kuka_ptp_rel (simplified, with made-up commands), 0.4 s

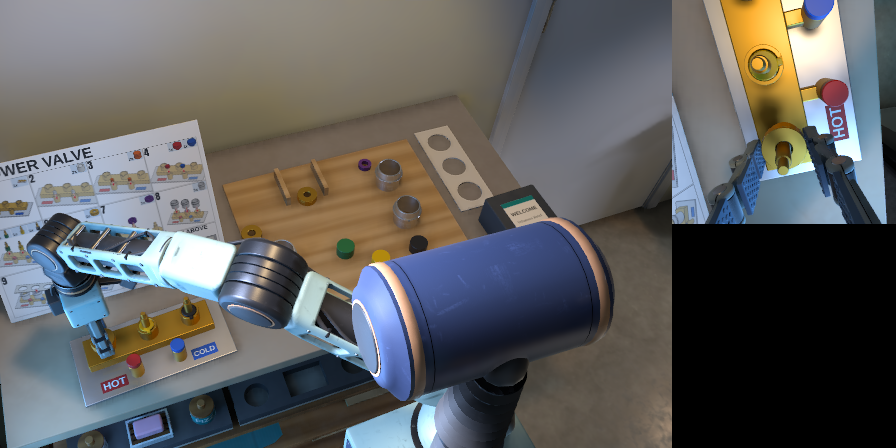R joints -60 52 -17 63 15 67 129, 431 492 70, 0 0 -100, -100 -7 0, 42. Torso joints 348. Base. Camera -262 390 1193, 55 -27 -79, -39 -92 5

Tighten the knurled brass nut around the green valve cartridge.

PTP_REL {A1 -0.43, A2 0.22, A3 -1.00, A4 -0.18, A5 0.93, A6 0.22, A7 5.39}
GRIP(57.4)
